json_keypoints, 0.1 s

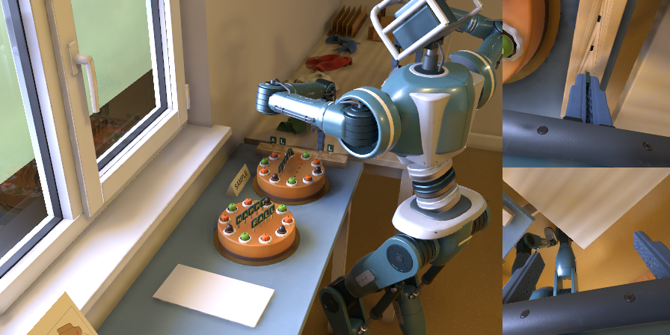R 338 -319 304, 0 0 -100, 0 -100 0, 110. L 428 -18 66, 0 0 -100, 53 -85 0, 3. Base. Camera -860 1300 1070, 67 -53 -51, -62 -78 -1
{"right": {"points": [338.3, -319.0, 424.1, 338.3, -254.0, 304.1, 338.3, -384.0, 304.0]}, "left": {"points": [427.6, -17.9, 185.7, 434.1, -27.9, 65.8, 422.1, -8.5, 65.7]}, "base": [0.0, 0.0, 0.000]}

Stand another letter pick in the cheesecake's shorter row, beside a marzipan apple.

{"right": {"points": [338.5, -319.0, 424.2, 338.4, -254.0, 304.2, 338.4, -384.0, 304.2]}, "left": {"points": [427.6, -17.8, 190.2, 433.3, -26.7, 70.3, 422.8, -9.7, 70.2]}, "base": [0.0, 0.1, 0.000]}
